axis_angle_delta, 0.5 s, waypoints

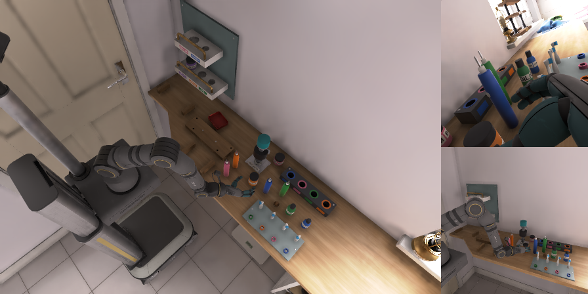R 458 -368 85, 94 1 -34, 1 -100 0, 65, tips 13 1 105, 18 78 105, 4 78 105. Base. Camera 24 -636 1223, 36 37 -86, 72 -69 1

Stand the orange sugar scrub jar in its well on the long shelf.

position: 3.4 0.3 -1.4; gripper: 6.4; thumb: 0.0 0.0 0.0; index: 0.0 -0.1 0.0; middle: 0.0 -0.1 0.0
